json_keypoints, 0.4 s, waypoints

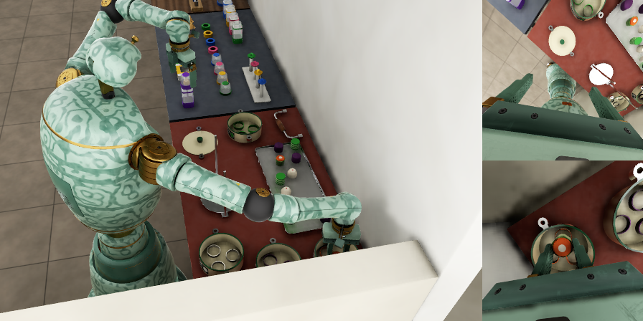R 416 -682 872, -13 -14 -98, -69 72 -1, 37. L 403 86 1166, 0 0 -100, 0 -100 0, 110. Base. Camera -378 -1070 2134, 48 51 -71, 74 -67 2
{"right": {"points": [432.0, -665.5, 990.1, 435.9, -702.4, 872.5, 396.3, -661.3, 872.1]}, "left": {"points": [403.0, 86.1, 1286.4, 403.2, 20.8, 1166.5, 403.2, 150.8, 1166.2]}, "base": [0.0, 0.0, 0.000]}

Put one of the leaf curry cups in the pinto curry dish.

{"right": {"points": [431.0, -668.8, 952.4, 434.4, -705.2, 834.8, 395.8, -665.2, 834.4]}, "left": {"points": [402.9, 86.3, 1286.4, 403.2, 21.0, 1166.6, 403.1, 151.0, 1166.2]}}
